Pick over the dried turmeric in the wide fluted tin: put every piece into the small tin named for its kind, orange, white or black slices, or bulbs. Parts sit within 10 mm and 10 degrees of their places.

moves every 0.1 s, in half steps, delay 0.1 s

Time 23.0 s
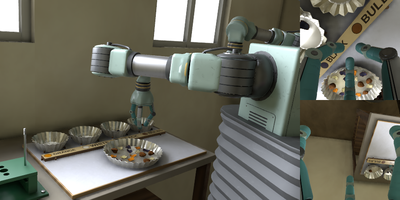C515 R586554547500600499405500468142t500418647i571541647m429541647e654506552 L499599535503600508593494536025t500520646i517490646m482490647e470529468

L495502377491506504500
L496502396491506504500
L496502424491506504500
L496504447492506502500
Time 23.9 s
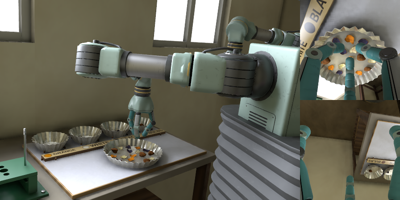C515 R586554547500600499405500468142t500418647i571541647m429541647e654506552 L498599510500600501595500531025t500520646i517490646m482490647e463528449

L498544499t500496499i495503498m505503498
L499564497t500499500i500501500m500501500
L498566499t500497499i496502499m504502499
L499554497t500501501i501499501m499499501
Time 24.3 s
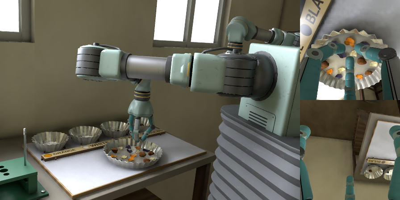C515 R586554547500600499405500468142t500418647i571541647m429541647e654506552 L498604510500600500595500531020t500518646i515491646m485491646e464530449

L499538497500500500500i501499501
hold
hold
L499506497
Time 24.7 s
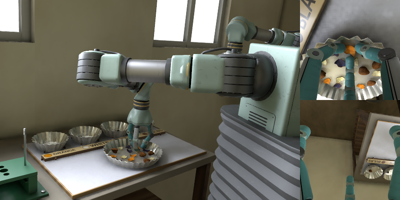C515 R586554547500600499405500468142t500418647i571541647m429541647e654506552 L498611510500600500595500531021t500519647i516491647m484490646e464534450

Li501500500
hold
Lt500501500m499500500
Lt500495500i496502500m504503500
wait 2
Lt500498499i498502499m502501499
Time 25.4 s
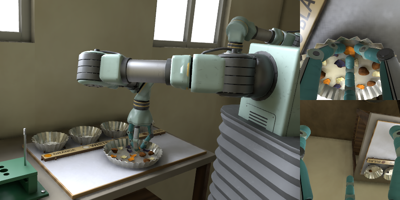C515 R586554547500600499405500468142t500418647i571541647m429541647e654506552 L498611510500600500595500531017t500516647i515491647m486491647e464534450

Lt500495497i494504496m506504496
Li493505496m507504496
L499498497i494504497
L499486497
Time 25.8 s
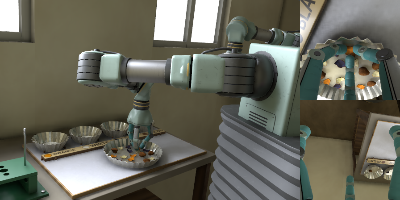C515 R586554547500600499405500468142t500418647i571541647m429541647e654506552 L498611510500600500595500531012t500514645i512493645m487492645e464534450

L490464497500498500500t500498499i496502498
L474440497503496499500t500498499i498501499m502502499
L444432493505494499500
L409446489506494497500m502502499
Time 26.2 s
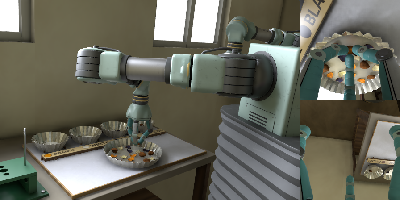C515 R586554547500600499405500468142t500418647i571541647m429541647e654506552 L496605510500600501595500532009t500514645i510494645m489493645e463531449

L380468488506494497500
L364486488506494497500i498502499m503502498
L359496488506494497500
L357500487508492498500
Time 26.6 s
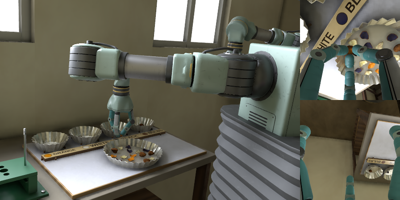C515 R586554547500600499405500468142t500418647i571541647m429541647e654506552 L476599509502600505593496536009t500514645i510494645m490493645e461528438

L358502485508492498500i497502498
L358504485508492498500m503503498
L360504486506494497500
L359502488506494497500t500497499
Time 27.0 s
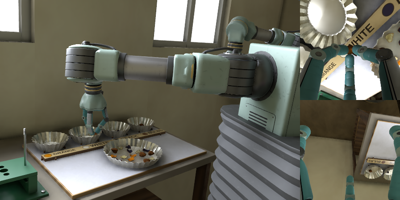C515 R586554547500600499405500468142t500418647i571541647m429541647e654506552 L453599507504600509592493540009t500514645i511494644m490494644e461528432

L361506489506494497500
L364516488508494498500
L382534487507494500500
L412554488507494500500
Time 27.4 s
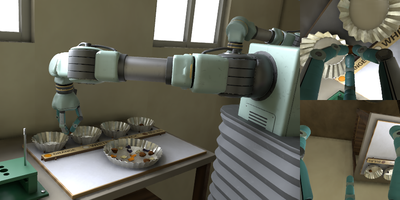C515 R586554547500600499405500468142t500418647i571541647m429541647e655506552 L430600505506599513590489542009t500514646i510494644m490494644e461529436

L445560491505494499500
L472554496
L490538497
hold
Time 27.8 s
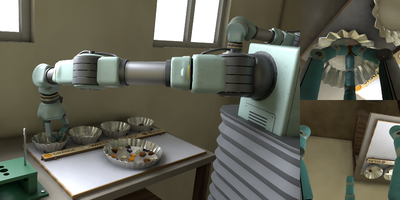C515 R586554547500600499405500468142t500418647i571541647m429541647e655506552 L420609505507599516589487545009t500514646i510494644m490494644e463535444

hold
hold
hold
L498502496i497501499
L499498495t500499499i499500499m501501499
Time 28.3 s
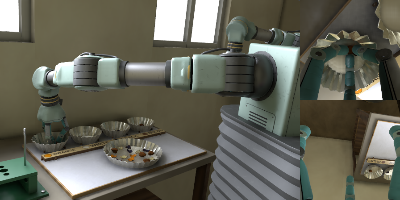C515 R586554547500600499405500468142t500418647i571541647m429541647e655506552 L420611505506599516588487545009t500514646i510494644m490494644e463536444

L499488495t500503500i503498501m497498501
L503474495t500506501i506496502m494497502
L521452491497498501500i507496502m493497502
L543440486495494501500
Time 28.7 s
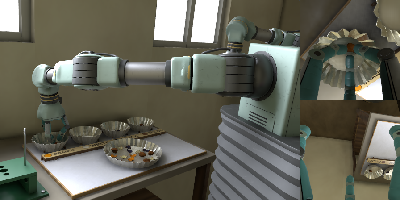C515 R586554547500600499405500468142t500418647i571541647m429541647e655506552 L420608504506599516588487545016t500517646i514492645m486492645e463535443

L577448475495492501500i502499501m498499501
L604466468495492501500
L625484464493492500500
L633496462493492500500
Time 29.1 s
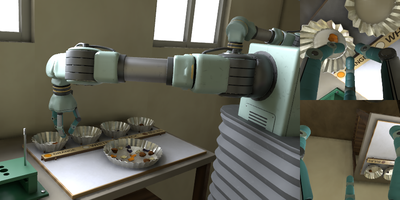C515 R586554547500600499405500468142t500418647i571541647m429541647e655506552 L433599500504599513587490549023t500519647i517490647m483491647e461529432

L639500460493492500500
L640502458493492500500
L640502458493492500500
L637502459493492500500
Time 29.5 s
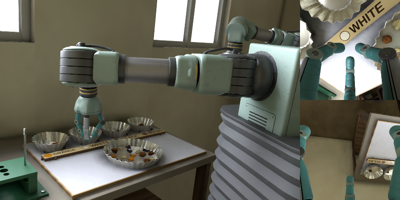C515 R586554547500600499405500468142t500418647i571541647m429541647e654506552 L456599494502600509584493553023t500520647i517490647m483491647e461528420

L636502461493492500500
L633502462493492500500
L621504464493492500500e497498521
L603504470493492500500e496498530
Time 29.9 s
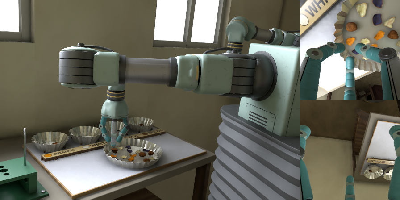C515 R586554547500600499405500468142t500418647i571541647m429541647e654506552 L482599487501600504581497558023t500520647i517490647m483491647e461529417

L576502477493492500500e495496532
L551502483493492500500
L529502489
hold
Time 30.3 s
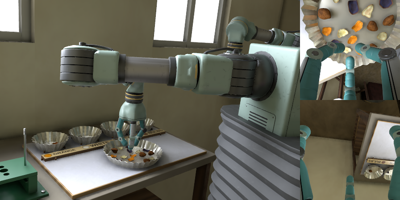C515 R586554547500600499405500468142t500418647i571541647m429541647e654506552 L492599484500600501579500561023t500520647i517490647m483491647e461528421

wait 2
L499502497
hold
L499512497500496500500
L500532500500490500500
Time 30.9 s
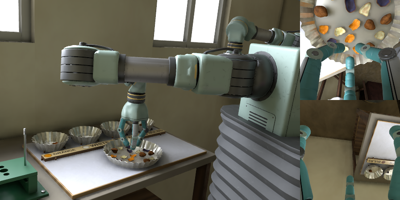C515 R586554547500600499405500468142t500418647i571541647m429541647e654506552 L493599484500600500579500562023t500520647i517490647m483491647e461528422

L502552501500486500500
L502564501500486500500
L500562500500490500500
L499548497
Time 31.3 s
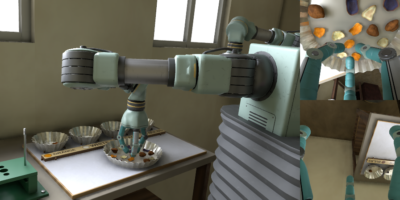C515 R586554547500600499405500468142t500418647i571541647m429541647e654506552 L494607484500600499574501567023t500520647i517490647m483491647e461530424

L499532497
hold
hold
hold
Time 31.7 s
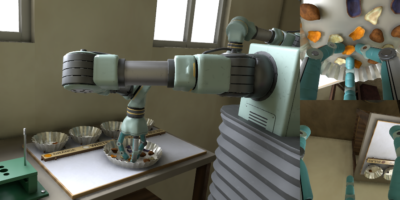C515 R586554547500600499405500468142t500418647i571541647m429541647e654506552 L494612484500600499573501568022t500519646i517490647m483491647e461532425

hold
Lt500495500i496503500m504502500
hold
Li496503500m504502500
Lt500499499i499501499m502501499
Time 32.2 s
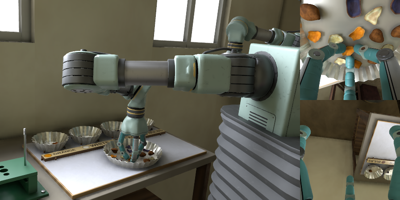C515 R586554547500600499405500468142t500418647i571541647m429541647e654506552 L494611484500600500573500568017t500516647i515491647m485492647e461532425

Lt500496498i495503497m506503497
Lt500495497i493504496m507504496
L499498497t500495498
L498484496
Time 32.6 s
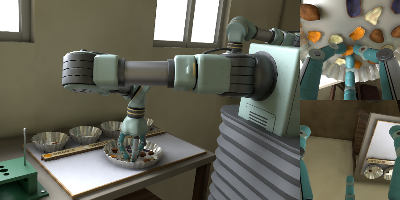C515 R586554547500600499405500468142t500418647i571541647m429541647e654506552 L494612484500600500573500568012t500514645i513493646m488494645e461532425

L489464498502496501500
L472440505503488502500i496502498m504502498
L445434512505480503500
L410446520505474503500
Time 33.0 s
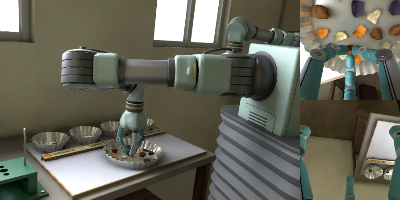C515 R586554547500600499405500468142t500418647i571541647m429541647e654506552 L491605485499600501570500571009t500513645i511494645m489494645e461531423

L383468527507472504500
L365486530507472504500
L359496532507474504500
L359502532507474504500
